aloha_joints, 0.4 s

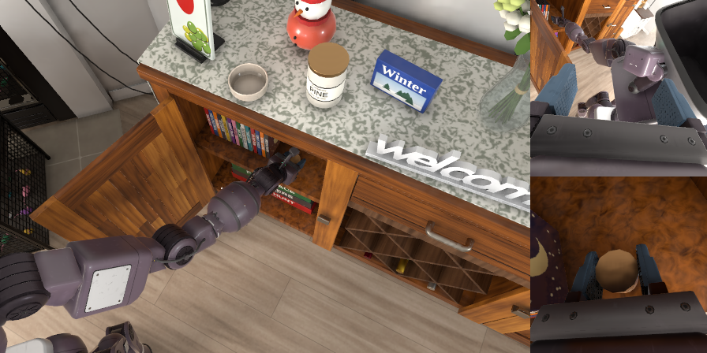R joints 48 48 62 37 -148 17 -13, 553 -925 527, 47 -72 -51, -84 -54 0, 42. L joints 107 50 12 130 -53 76 30, 498 119 1188, -30 -94 -18, -89 20 42, 94. Torso joints 20. Camera -42 -703 1805, 41 -8 -91, -29 -95 -5
[1.866, 0.876, 0.201, 2.272, -0.923, 1.324, 0.531, 1.00, 0.839, 0.842, 1.084, 0.640, -2.586, 0.293, -0.225, 0.44, 0.020]

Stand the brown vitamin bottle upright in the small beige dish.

[1.865, 0.876, 0.201, 2.272, -0.923, 1.324, 0.531, 1.00, 0.825, 0.823, 1.098, 0.699, -2.610, 0.329, -0.206, 0.39, 0.020]
